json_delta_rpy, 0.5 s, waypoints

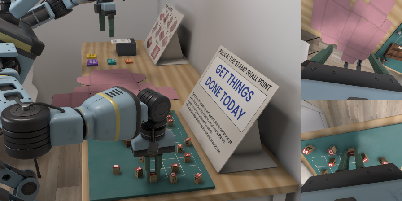R 418 -542 34, 1 0 -100, -98 19 -1, 17. L 519 137 273, 0 0 -100, 0 -100 0, 110. Base. Camera 74 -1271 620, 38 83 -41, 91 -42 1

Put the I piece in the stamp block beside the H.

{"right": {"position": {"x": 4.2, "y": 17.6, "z": 47.9}, "rotation": {"roll": 0.0, "pitch": 0.0, "yaw": 0.5}, "grip": 0.13}}
